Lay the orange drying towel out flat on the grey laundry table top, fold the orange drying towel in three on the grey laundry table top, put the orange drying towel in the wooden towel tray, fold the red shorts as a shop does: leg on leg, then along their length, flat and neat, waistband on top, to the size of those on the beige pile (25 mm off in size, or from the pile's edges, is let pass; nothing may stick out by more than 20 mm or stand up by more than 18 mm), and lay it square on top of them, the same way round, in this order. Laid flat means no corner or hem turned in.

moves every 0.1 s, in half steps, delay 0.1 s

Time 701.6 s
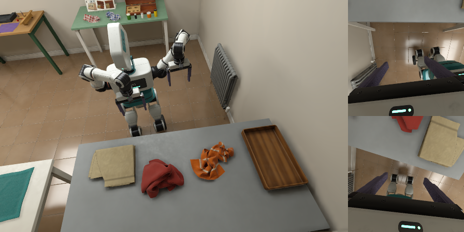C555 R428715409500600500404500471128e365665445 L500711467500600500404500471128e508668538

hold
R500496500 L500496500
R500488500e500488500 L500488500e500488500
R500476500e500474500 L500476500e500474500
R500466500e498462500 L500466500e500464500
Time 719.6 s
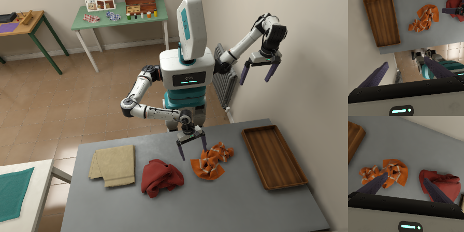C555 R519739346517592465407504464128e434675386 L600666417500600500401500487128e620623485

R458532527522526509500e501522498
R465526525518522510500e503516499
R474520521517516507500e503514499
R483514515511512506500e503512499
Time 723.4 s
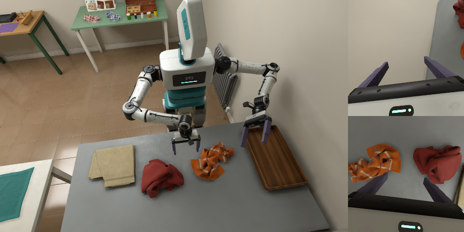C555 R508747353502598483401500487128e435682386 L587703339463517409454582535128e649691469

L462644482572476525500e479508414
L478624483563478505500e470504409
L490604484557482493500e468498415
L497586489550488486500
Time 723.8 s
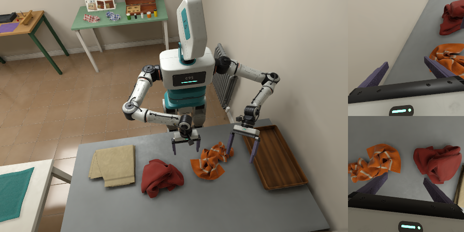C555 R508747353502598483401500487128e435681386 L579732335472557423434548558128e644694449

L502566494546492481500
L502550501543496478500
L500536506538498478500
L496524511536500480500
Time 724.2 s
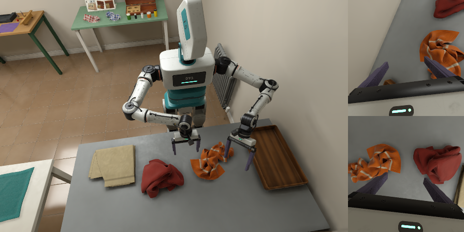C555 R508747353502598483401500487128e435682386 L579747334487585448437534570128e633692429

L495514517533502481500
L493506521530504484500
L491500520527504488500
L492496518524504489500
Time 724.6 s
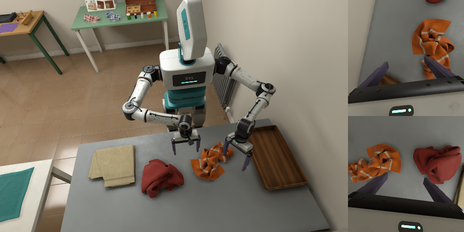C555 R508747353502598483401500487128e435682386 L577749338496594467442525578128e626689421

L492496518519504491500e474480477
L493496515514502494500
L494496511510502495500
L496496507508502496500
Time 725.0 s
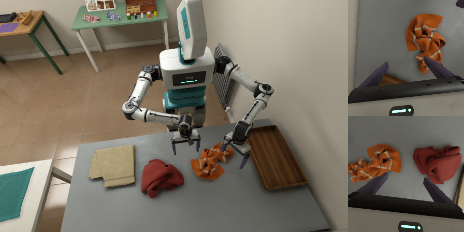C555 R508747353502598483401500487128e435681386 L575748342502598481446516583128e619685415

hold
hold
hold
R511520499498500499482 L492522498501500504482
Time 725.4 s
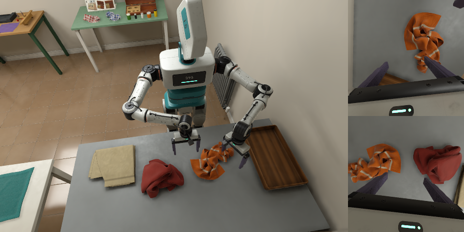C555 R508747353502598483401500487128e435681386 L575747342502598483446516583128e618685414

R521542500496500499465 L485542495501498509465
R527552502 L483552495503498511500
R527550500496500499460 L483550493503498511460
R527550500496500499470 L483550495503498511460
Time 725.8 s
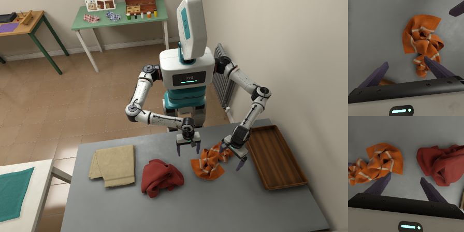C555 R513756353502598481401500487094e438685385 L572756341496599485445511583120e617689414

R527550502496500499471 L483550495503498509460
R525550500496500499500 L483550495503498509469
R525550500496500499482 L483550495501498511460
R525550501496500499500 L485548493501498511460
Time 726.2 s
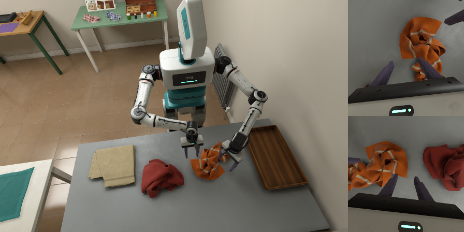C555 R519769353503598478401500487040e444693385 L568769340488598487443504582087e614697413

R525546501496500499500 L485548493501498509460e489520496
R515540498e521518500 L487540496502500507475
R508534496498500499500e513508500 L492532500
R506530495e510512501 L496530499
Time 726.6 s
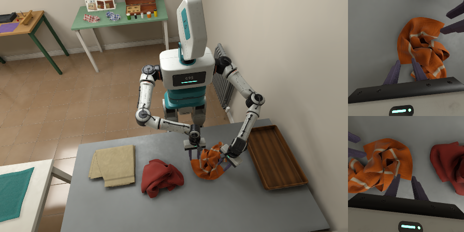C555 R523777353503597476401500487040e448697385 L566777339483598488442499582040e612700412

R505528497 L498530499
R503530497 L498530499
R503528497 L496528501
R503516499 L498518499
